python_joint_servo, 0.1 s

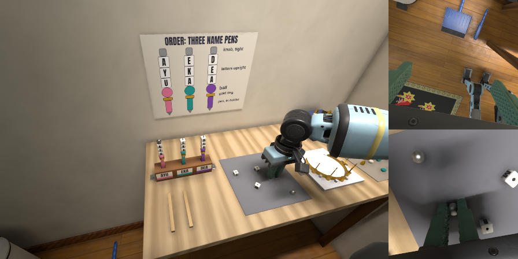R joints 132 71 -112 110 89 -78 -137, 466 -398 18, 0 0 -100, 9 100 0, 13. L joints -1 125 43 98 119 -89 30, 489 381 245, 0 0 -100, 0 -100 0, 110. Torso joints 328. Base. Head -18 36. Camera 222 -27 464, 77 -25 -59, -31 -95 0
right.servo_j([2.309, 1.243, -1.946, 1.911, 1.553, -1.353, -2.397])
right.gripper.move(0.013)
left.servo_j([-0.016, 2.182, 0.743, 1.715, 2.075, -1.559, 0.526])
left.gripper.move(0.110)
torso.move(0.328)
base.move(0.000, 0.000, 0.000)
head.move(-0.315, 0.630)

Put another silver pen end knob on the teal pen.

right.servo_j([2.332, 1.251, -1.926, 1.920, 1.571, -1.391, -2.407])
right.gripper.move(0.007)
left.servo_j([-0.015, 2.181, 0.743, 1.716, 2.074, -1.560, 0.527])
